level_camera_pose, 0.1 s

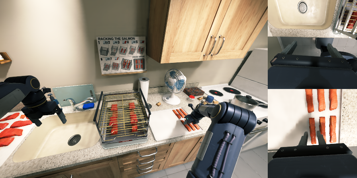R 460 659 497, -5 97 25, 98 0 20, 32. L -428 394 301, 0 100 0, 99 0 14, 110. Base. Head -8 32. Camera 887, 0 53 85, 100 0 0
R615665374495597525598500520032 L393598325500600500599500514110 B500500500 E500500

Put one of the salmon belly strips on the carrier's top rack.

R615669375495597525598500520032
